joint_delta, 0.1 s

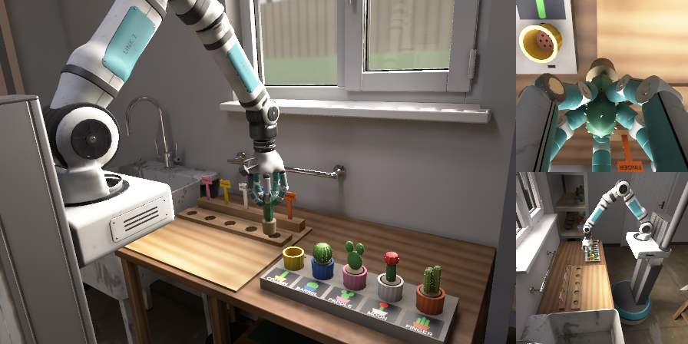R joints 7 33 113 1 34 -43, 543 -56 969, 0 1 -100, 81 58 1, 24, tips 0 -21 147, 19 -6 146, 12 16 147, -12 16 147, -20 -6 147. Torso joints 792. Base. Camera -286 -651 1383, 76 57 -31, 58 -81 -7

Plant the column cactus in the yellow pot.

R561487514494500444485t500506498i492503496m494492496r506493496l508502496
